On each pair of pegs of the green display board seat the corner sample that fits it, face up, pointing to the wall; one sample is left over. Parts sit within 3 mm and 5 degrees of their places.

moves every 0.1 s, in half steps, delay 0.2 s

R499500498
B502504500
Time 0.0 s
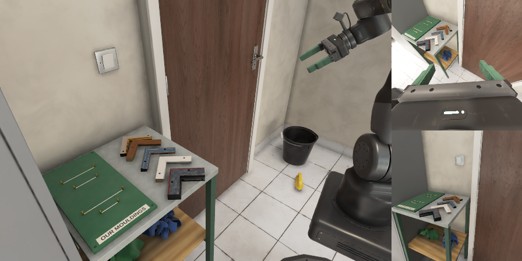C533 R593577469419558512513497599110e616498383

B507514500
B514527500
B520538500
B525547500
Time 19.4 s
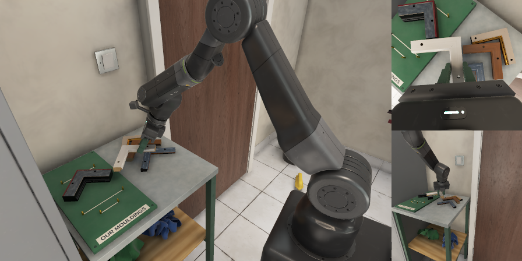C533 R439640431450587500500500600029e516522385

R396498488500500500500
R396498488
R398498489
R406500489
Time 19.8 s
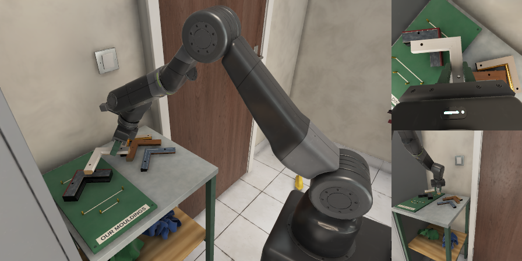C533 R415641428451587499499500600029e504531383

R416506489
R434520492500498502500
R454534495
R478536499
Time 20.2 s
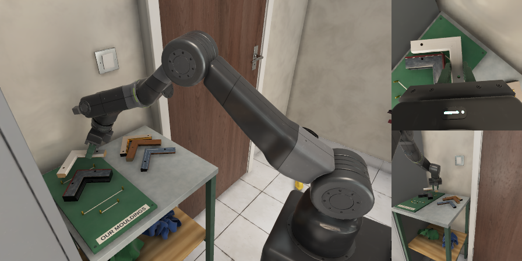C533 R395642426451587499499500600029e493543382

R494528499
R502514500
R502502500
hold
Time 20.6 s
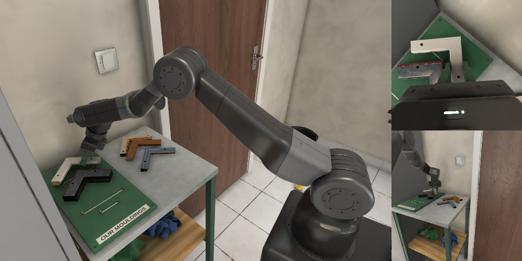C533 R390649425450587499498500600029e487551382

hold
hold
hold
R504496501
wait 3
R504500499
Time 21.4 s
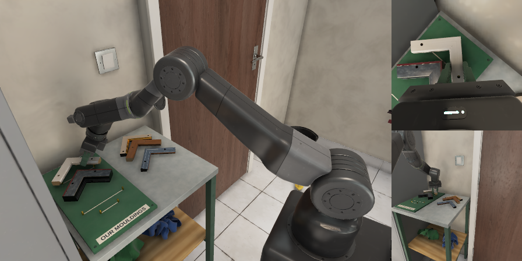C533 R390649426450587499498500600029e487551383

R504506499
R502508499
R502510500
R502510500
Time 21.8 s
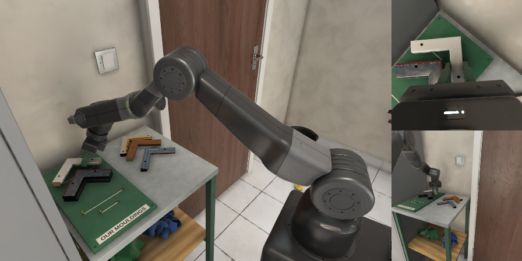C533 R390650426450587499498500600029e487551383

R502510500
R502508499
R502508499501500502500
R502508500
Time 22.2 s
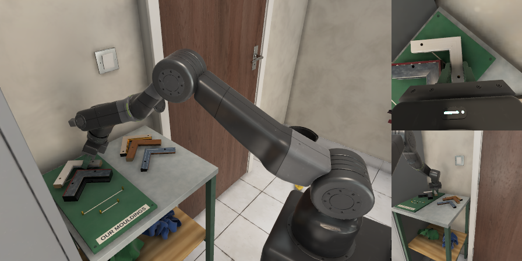C533 R390653426450587499498500600029e487553383

R502508500500500500500
hold
hold
R502502500500500500513
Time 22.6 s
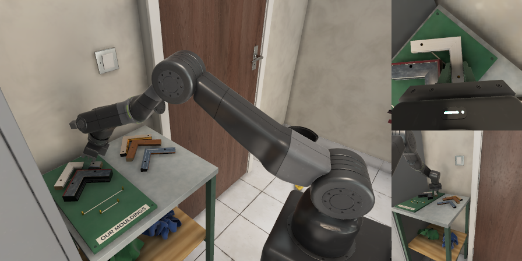C533 R390655426450587499498500600029e486554383

hold
hold
hold
hold
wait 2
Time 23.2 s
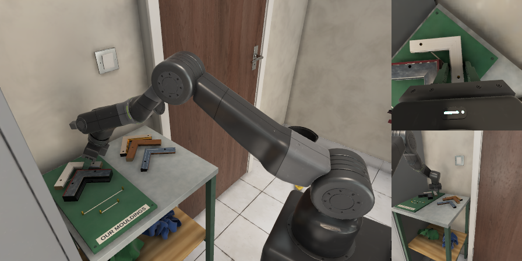C533 R390655426450587499498500600042e486554383

hold
R504496499
R509488498
R516474500
R528450503
R544436507
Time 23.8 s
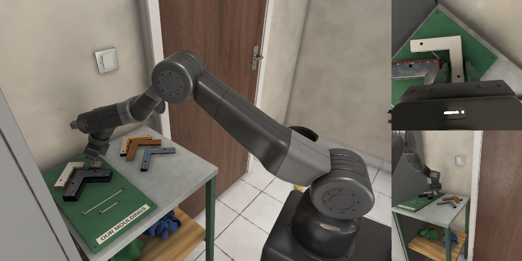C533 R391655425450587499498500600042e486553383

R565440520
R580456536500500498500
R586478550
R586496559499500498500
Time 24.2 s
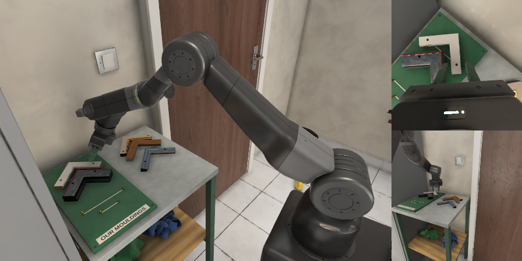C533 R400643428450587499498500600042e494541383

R588504561499502498500
R588506561500502498500
R588506561501500496500
R588504561
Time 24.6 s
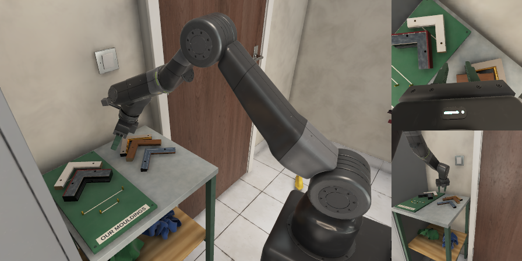C533 R419641440451587499499500600042e504534390

R588506561501502496500
R586508561
R577514554
R567522546500500498500
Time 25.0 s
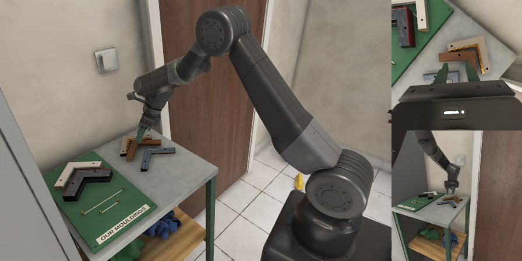C533 R438642454453588500500500600042e513532398

R543526527
R520522511
R506512501
R502504499
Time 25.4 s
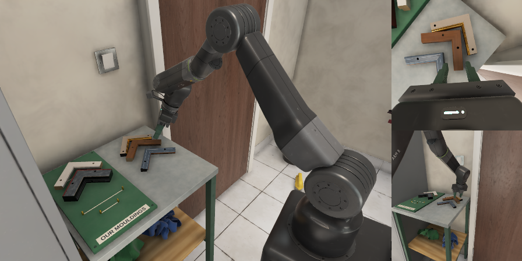C533 R452647464454589500500500600042e518533405

hold
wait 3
R499498498
hold
hold
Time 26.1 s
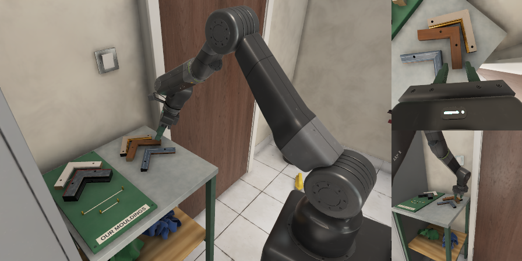C533 R453649464454589500500500600042e517533406

hold
R497506497
R490516498
R484528498
R482536500
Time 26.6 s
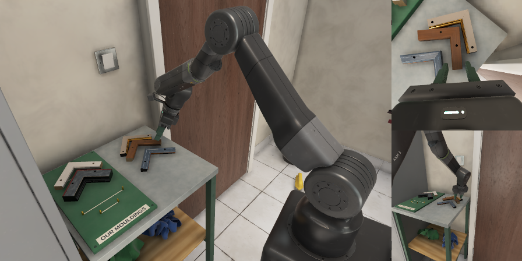C533 R452649464454589500500500600042e517534406

R484532498
R490520498
R496508499
hold
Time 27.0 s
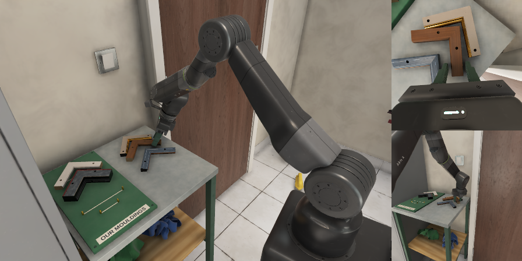C533 R449657464454589500500500600042e513539408

R500498498
hold
R500498498500500500460
R500498498500500500460
R500498498500500500460
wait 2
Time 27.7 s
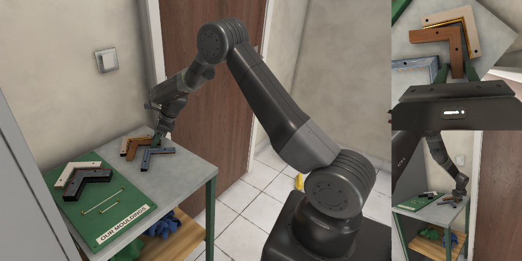C533 R448658464454589500500500600042e512540408

R502500499500500500490
R502498499500500500490
R500498498500502500490
hold
R500498498500500500500
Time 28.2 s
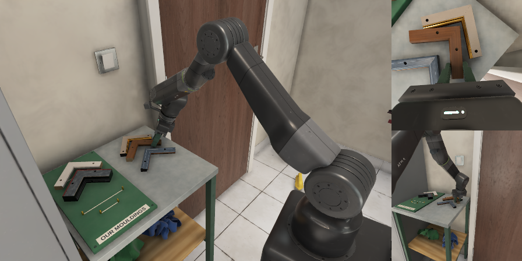C533 R448658464454589500500500600029e512540408

hold
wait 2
R502488499
R500472498
R499444496
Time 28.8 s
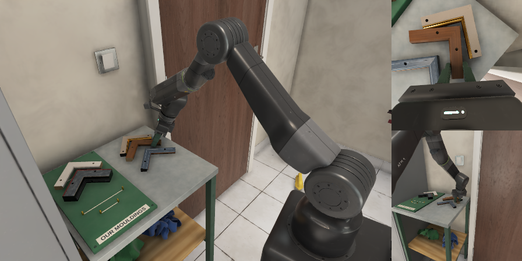C533 R448658464454589500500500600029e512540408

R499426487
R498432458
R494448426
R491470405
